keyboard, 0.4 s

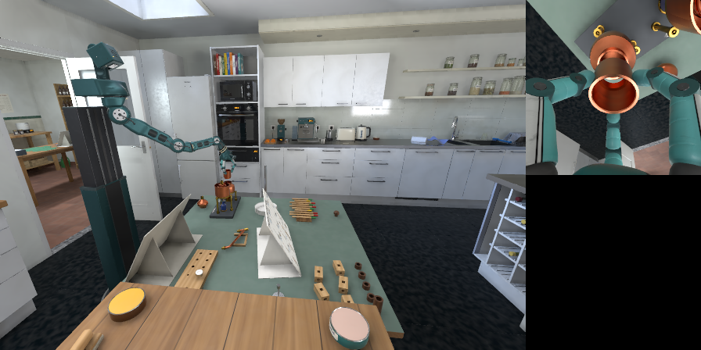R -273 487 1595, 0 100 0, -95 0 -32, 51, tips 0 -33 151, 30 17 152, -29 17 152. Base. Camera 744, 0 31 95, 100 1 0

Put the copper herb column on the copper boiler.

> f16 x15
